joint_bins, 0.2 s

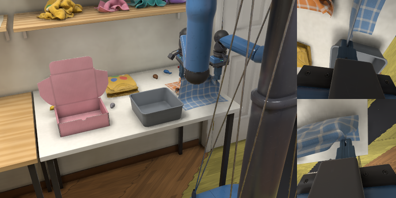R joints -19 -3 103 0 -98 19, 404 -105 909, 2 0 -100, 0 -100 0, 2. L joints -21 -3 110 -4 -97 -69, 430 95 952, 18 0 -98, -98 -1 -18, 2. Torso joints 817. Base. Camera -831 763 1584, 82 -31 -48, -37 -93 -3

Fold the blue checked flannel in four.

130 134 115 129 134 125 1 131 133 115 130 134 126 0 128 128 128 128
